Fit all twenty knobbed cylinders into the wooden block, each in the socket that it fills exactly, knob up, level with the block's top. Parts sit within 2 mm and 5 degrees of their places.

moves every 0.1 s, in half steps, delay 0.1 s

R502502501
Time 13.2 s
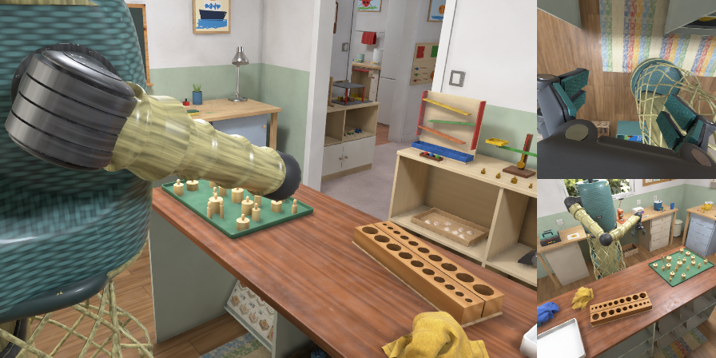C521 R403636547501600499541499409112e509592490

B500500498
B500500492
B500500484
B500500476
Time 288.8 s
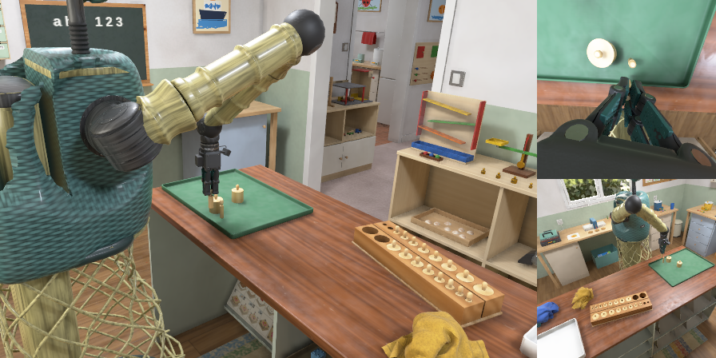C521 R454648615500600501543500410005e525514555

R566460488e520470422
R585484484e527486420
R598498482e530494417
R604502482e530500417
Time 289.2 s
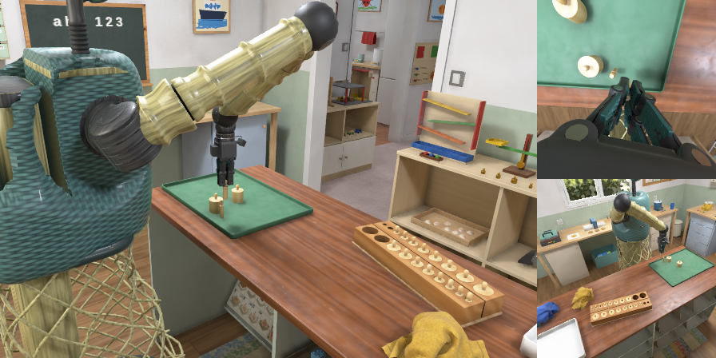C521 R472641611500600500543500410005e532513537

R602504480e526504419
R601504482e522502421
R605504480e519504421
R605502480e515504422
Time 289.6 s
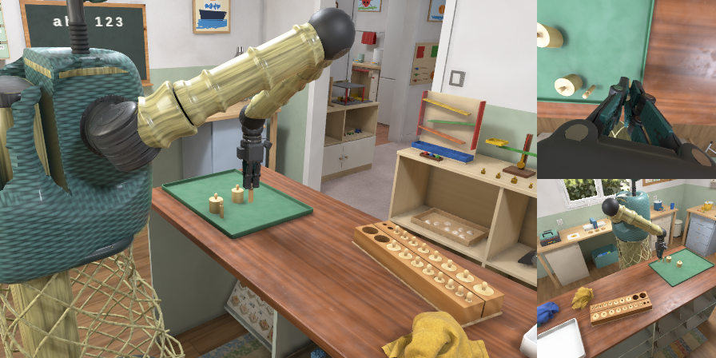C521 R494641606500600500543500410005e539516519

R605502480e512506425
R604502482e511508430
R604504482
R604504482499500502500
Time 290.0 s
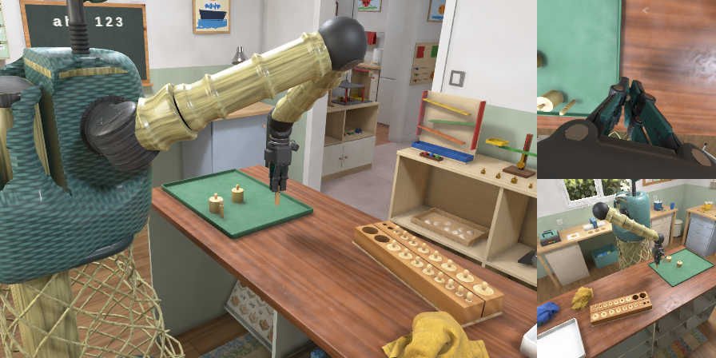C521 R518641601500600500543500410005e542520505

R605504480e506512439
R605504480e506514441
R604504482e504510447
R602502483e503510454
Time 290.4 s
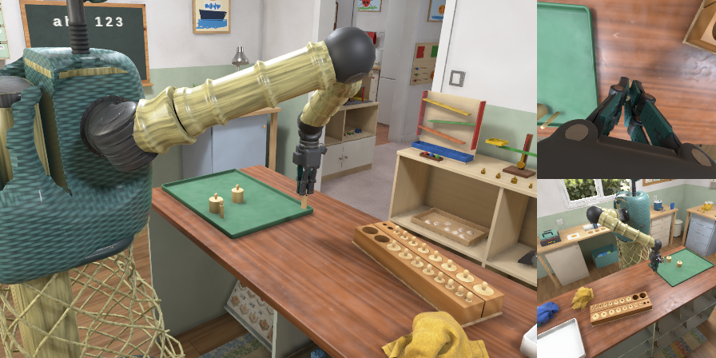C521 R541641596499600500543500410005e545525494

R604502482e501510459
R604504482e502510462
R605504480e502512464
R604504482e502514470
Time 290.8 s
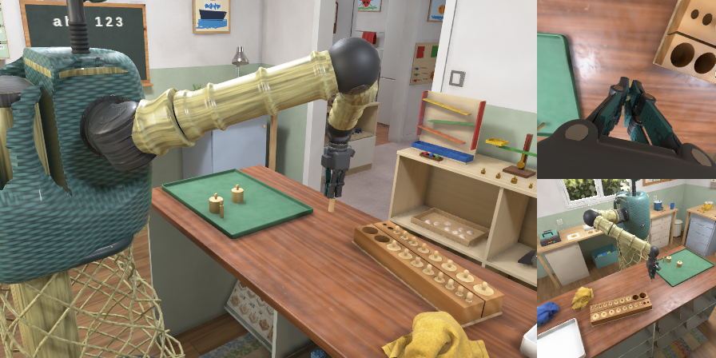C521 R564641591499600500543500410005e546530489

R604506482
R606506481
R604508482e502512483
R602508483e503518484
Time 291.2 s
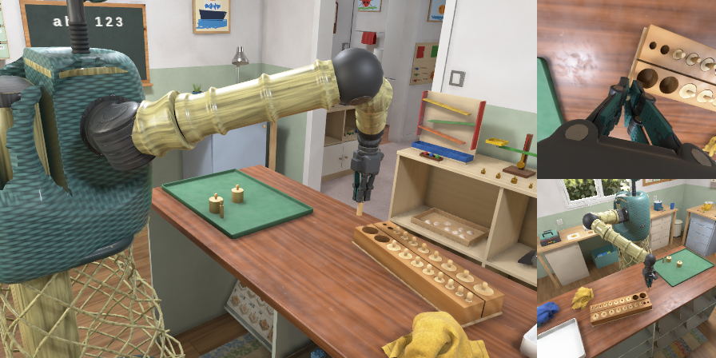C521 R587642587499600500543500410005e548536488

R593510485
R580514488
R562520490
R542524494
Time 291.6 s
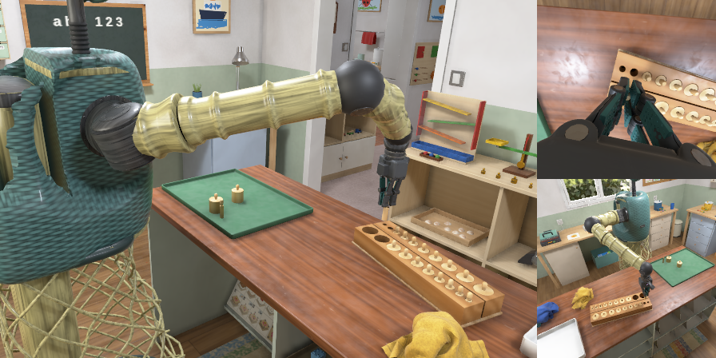C521 R604644583499600500543500410005e549541491

R521528497
R507526501
R502516504
hold
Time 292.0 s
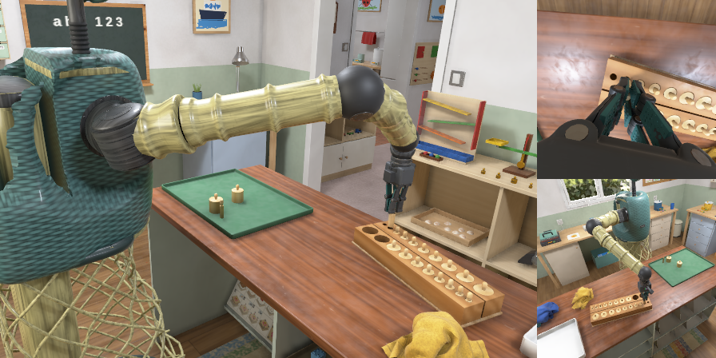C521 R607649582500600499543500410005e550543492

hold
hold
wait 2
R502506504
R502510504
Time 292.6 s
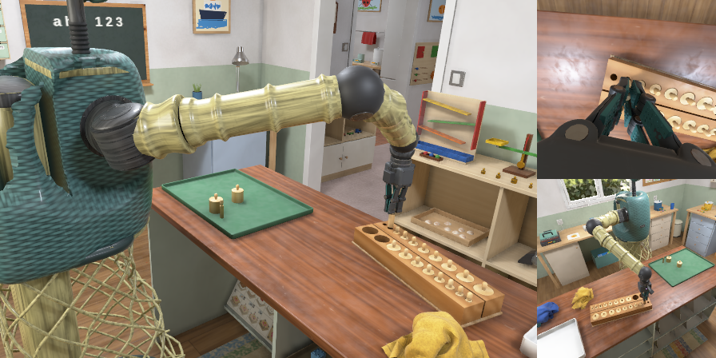C521 R607649583500600500543500410005e550544492

R503512503
R502510501
R500510503
R500510503
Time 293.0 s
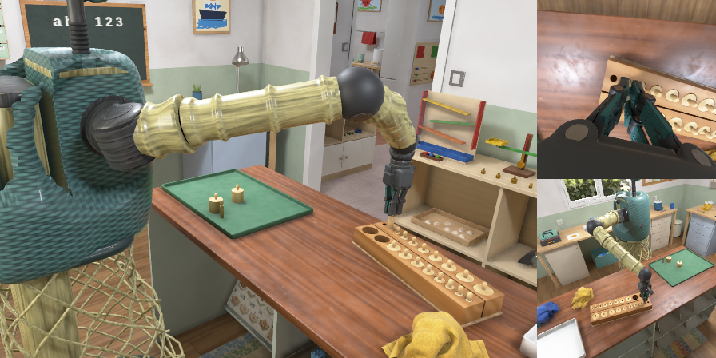C521 R607651583500600500543500410005e550544493

R502512501
R502514501
R502514501
R500514503
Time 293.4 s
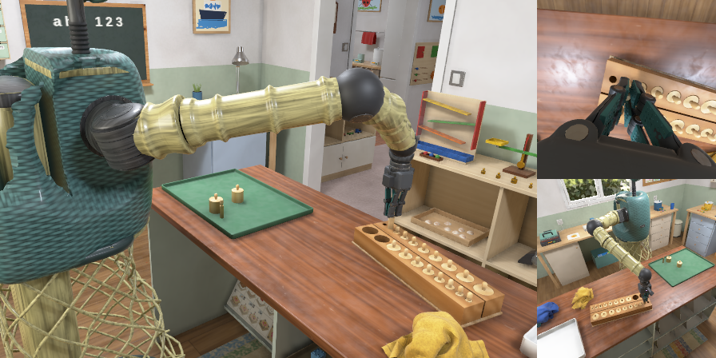C521 R607653582500600500543500410005e550545493

R502514504
R502514504
R502514501500500500500
R502514501
